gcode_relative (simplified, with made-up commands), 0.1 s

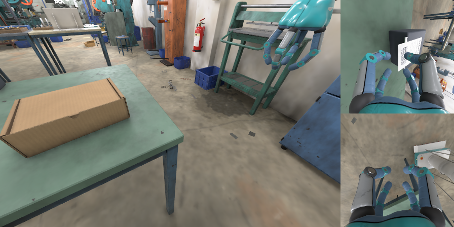R 504 -295 156, 0 -1 -100, -57 82 -1, 39, tips 0 -26 123, 27 0 123, 0 26 123, -26 0 123. L 518 720 89, 62 34 -71, 10 85 51, 44, tips 0 28 123, 28 0 123, 0 -29 123, -28 0 123. Base. Head 0 40. Camera 161 0 267, 77 0 -64, 0 -100 0

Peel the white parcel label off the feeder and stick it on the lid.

T1 G91 G1 X0.0 Y0.0 Z0.0 A0.0 B0.0 C0.0 S39.1
T2 G91 G1 X3.5 Y1.3 Z-1.5 A0.0 B0.0 C0.0 S42.7
T2 M100 (thumb) 0.0 -1.1 0.0
T2 M100 (middle) 0.0 1.1 0.1
T2 M100 (ring) 1.1 0.0 0.1
